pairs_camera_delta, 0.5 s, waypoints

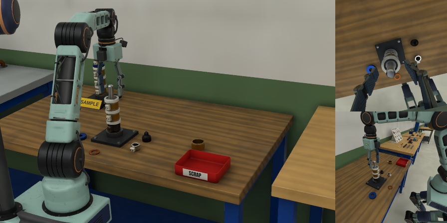R -220 -86 1842, 3 93 37, 89 14 -44, 75. Base. Camera 818, -4 -92 -38

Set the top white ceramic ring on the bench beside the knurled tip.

position x=+0 y=+21 z=+9 rotation rx=+0.2 ry=+0.1 rz=-0.3 | base forward=+0 left=+0 turn_left=+0.0
